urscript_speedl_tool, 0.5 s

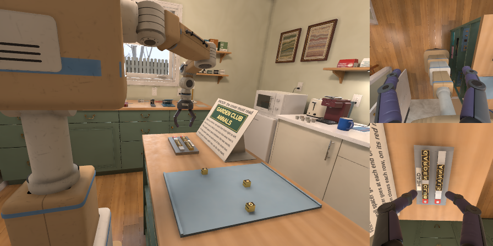R 12 282 947, 0 100 0, -96 0 -28, 59, tips 0 -38 146, 0 37 146. L -571 15 808, 0 100 0, 96 0 28, 126, tips 0 75 146, 0 -74 147. Base. Camera 416, 2 27 96, 100 -6 0

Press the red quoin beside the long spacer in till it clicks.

halt
